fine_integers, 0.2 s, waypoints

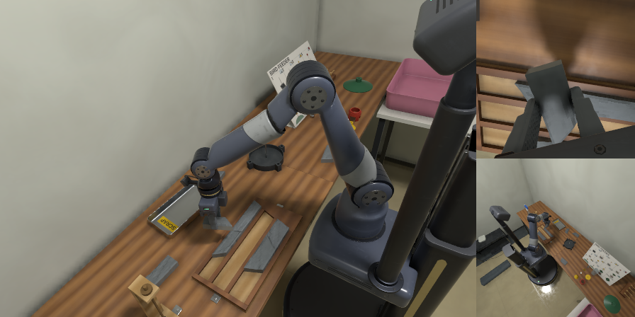R 429 262 111, -4 8 -100, 42 -90 -9, 36. Base. Camera -21 684 866, 47 -60 -64, -83 -55 -10
42947,26242,11112,-29868,-6558,378,3582,0,0,0

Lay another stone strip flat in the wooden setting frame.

42475,27613,11035,-29048,-9099,454,0,-7,-23,0
